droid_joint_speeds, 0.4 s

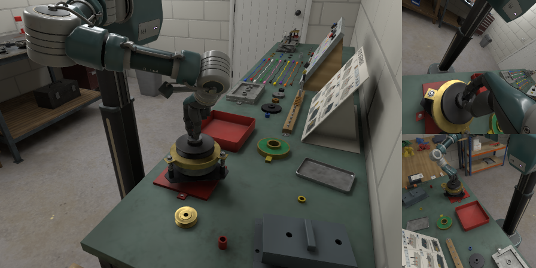R joints 82 65 -98 93 121 -87 -112, 423 -274 161, 1 0 -100, -71 71 -1, 10, tips 16 34 124, 25 59 126, 6 59 125, -10 42 56, -22 42 51. Torso joints 824. Base. Camera 713 -848 534, -37 78 -51, 91 42 -2

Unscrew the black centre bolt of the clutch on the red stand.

[0.14, -0.39, -0.19, 0.13, -0.61, -0.66, -1.37, 1.00, 0.000, 0.000, 0.000, 0.000, 0.000, 0.000, 0.000, 0.000, 0.000, 0.000, 0.000, 0.000, 0.000, 0.000, 0.000, 0.001, 0.000, 0.000, 0.000]
